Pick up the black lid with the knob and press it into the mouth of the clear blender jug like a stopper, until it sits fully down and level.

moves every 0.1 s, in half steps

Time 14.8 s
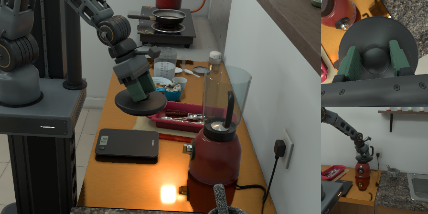C527 R498622518548585477457500410049e407543566

R560414517500490500500
R569422520500490500500
R579434523500488500500
R587444526500488497500
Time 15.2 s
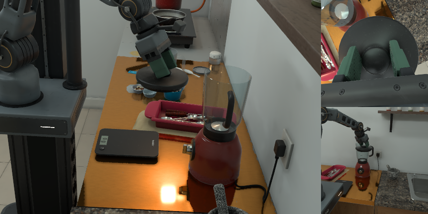C527 R513606523549585481464500407049e412544565

R592456527500488497500
R596464528500488500500
R599474531500488500500
R602482531500490497500
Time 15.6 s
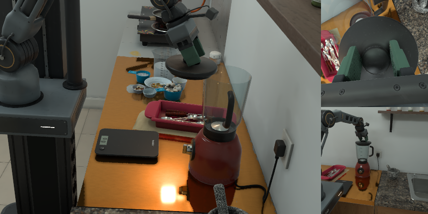C527 R534599529550585485472500404049e426551563

R602490531500490497500
R600496530499490499500
R590504526499492499500
R575510522
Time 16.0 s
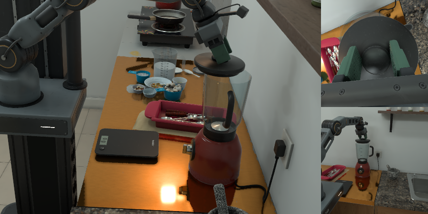C527 R554599535551585488478499402049e445565561

R553512516
R536512511
R519508503501500499500
R506502500
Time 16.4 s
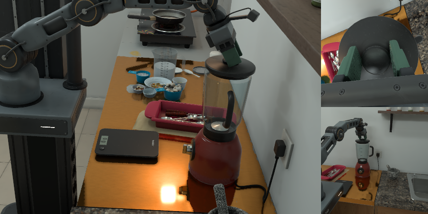C527 R561602537552585488478500402049e453576561

hold
hold
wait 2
R497500500
R496504502
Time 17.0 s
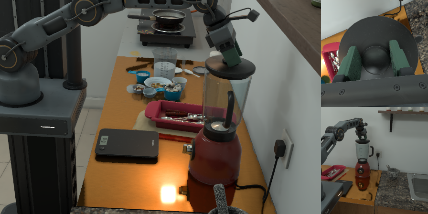C527 R561602537552585489478500402049e453575561

R496508502
R497510500
R497510500
R499510499
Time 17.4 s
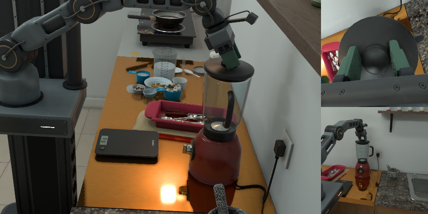C527 R560604537552585488478500402049e452574561

R500510500
R500512500
R499512501
R499512501
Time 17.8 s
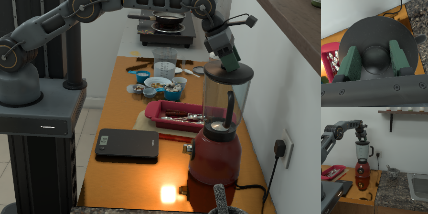C527 R560606537552584488478500402049e452573561

R500516500
R500520500
R501524499
R503526500
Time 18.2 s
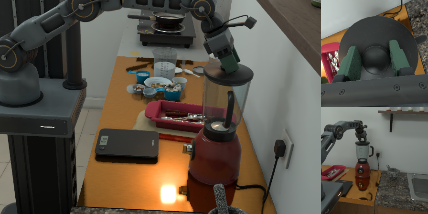C527 R560607537553584488478500402049e452573562

R503526500
R503530500
R504534498
R504540498
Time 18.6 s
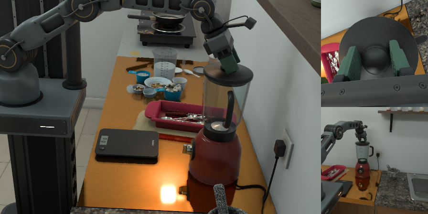C527 R560607537553584488478500402049e452573561

R504544498
R506550500
R507554498
R504502498500500500500
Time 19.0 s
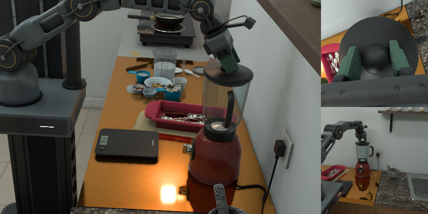C527 R560607537554583488478500402049e451573562

R503504500500500503500
hold
hold
hold
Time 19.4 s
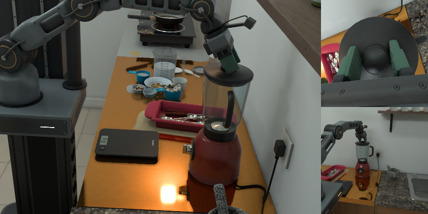C527 R560607537554583488478500402049e451572562

hold
R499504499500500503500
R497500500
R497496500500500506500
hold
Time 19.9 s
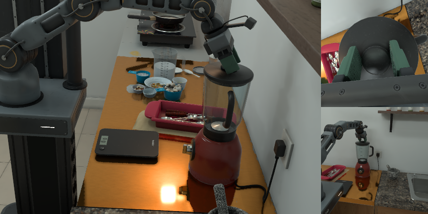C527 R560607537553584488478500402049e451573562

hold
hold
R497496500500500500511
hold
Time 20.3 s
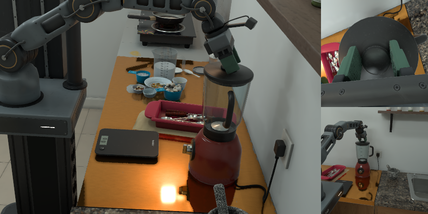C527 R560607537552584488478500402049e452573562

hold
hold
hold
hold
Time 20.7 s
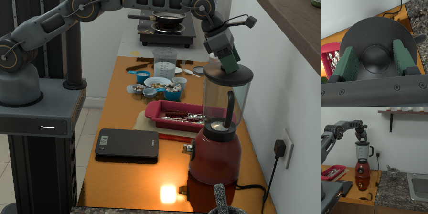C527 R560606537552584488478500402060e452573562

R499500501501500501534
R489484503
R473468505
R450456511
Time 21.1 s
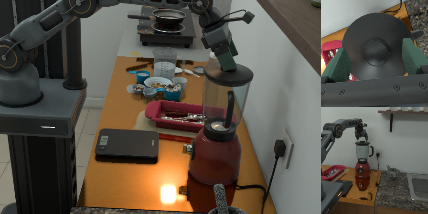C527 R556602538552585489478500402092e449570562

R431452516
R419458518
R415470519
R423482519499500501500
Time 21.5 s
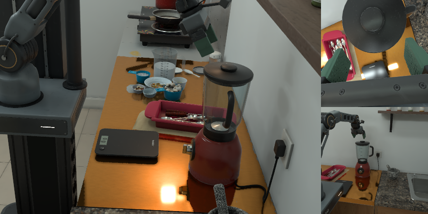C527 R539594542552584489478500402094e433554566

R434488516
R451494512
R464496507
hold
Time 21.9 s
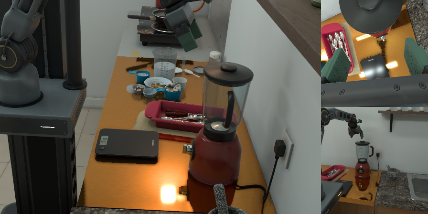C527 R530593544552585488478500402094e422548568

R494500500
R500500500
hold
hold
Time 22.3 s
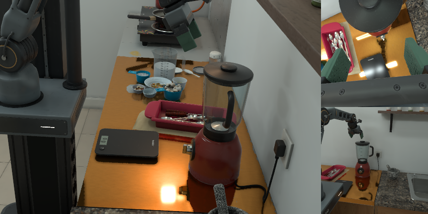C527 R529593544552585488478500402094e421547569

hold
hold
hold
hold
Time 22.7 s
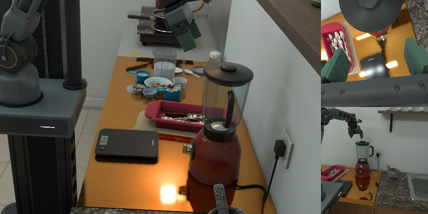C527 R530593544552585488478500402094e421547569

hold
hold
hold
hold
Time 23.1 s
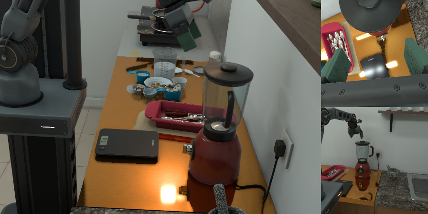C527 R530593544552585488478500402094e421547569

done
